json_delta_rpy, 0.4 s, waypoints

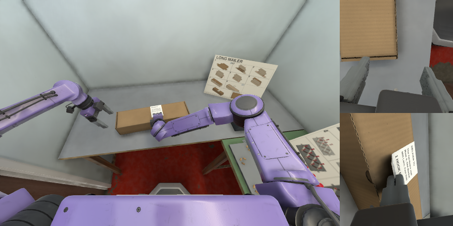R 535 76 109, 80 17 -57, 56 12 82, 0. L 467 335 181, 0 -31 -95, -100 1 -1, 80. Base. Head 0 53. Camera 125 0 684, 60 0 -80, 0 -100 0

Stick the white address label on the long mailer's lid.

{"right": {"position": {"x": 1.5, "y": 0.2, "z": 3.5}, "rotation": {"roll": 0.0, "pitch": 0.1, "yaw": 0.1}, "grip": 0.15}, "left": {"position": {"x": -0.2, "y": -0.3, "z": 0.1}}}
